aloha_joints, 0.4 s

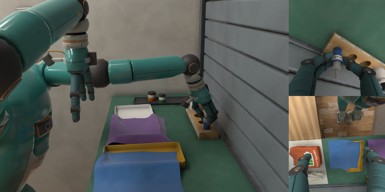R joints 152 83 -74 126 134 -101 -8, 327 -176 243, 0 0 -100, 0 100 0, 126, tips 0 -75 146, 12 74 147, -12 74 147. L joints 140 -15 115 59 -104 -70 -72, 717 112 68, 33 19 -93, -51 86 0, 18, tips 0 20 145, 12 -16 146, -12 -14 146. Torso joints 333. Base. Camera 484 -841 477, 0 95 -31, 100 -1 -3
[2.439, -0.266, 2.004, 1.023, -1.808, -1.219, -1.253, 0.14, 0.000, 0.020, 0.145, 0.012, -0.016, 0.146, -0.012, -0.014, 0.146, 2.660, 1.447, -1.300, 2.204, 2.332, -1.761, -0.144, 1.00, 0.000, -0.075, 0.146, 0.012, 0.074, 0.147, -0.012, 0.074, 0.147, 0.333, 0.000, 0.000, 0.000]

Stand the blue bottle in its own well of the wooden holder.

[2.419, -0.275, 2.002, 1.028, -1.797, -1.199, -1.252, 0.03, 0.000, 0.015, 0.144, 0.012, -0.013, 0.145, -0.012, -0.010, 0.145, 2.660, 1.447, -1.300, 2.204, 2.332, -1.761, -0.144, 1.00, 0.000, -0.075, 0.146, 0.012, 0.074, 0.147, -0.012, 0.074, 0.147, 0.333, 0.000, 0.000, 0.000]
